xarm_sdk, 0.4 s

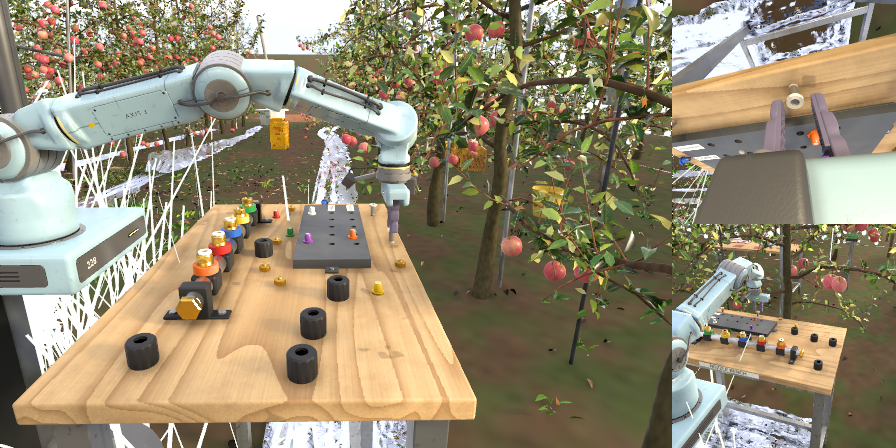R 766 46 893, 0 0 -100, -1 -100 0, 27. Camera 638 -800 1155, 1 95 -30, 100 -1 0
arm.set_servo_cartesian([765.7, 45.9, 892.8, 179.9, -0.1, -0.6])
arm.set_gripper_position(323)

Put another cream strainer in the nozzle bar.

arm.set_servo_cartesian([766.0, 44.9, 889.6, 179.9, -0.1, -0.6])
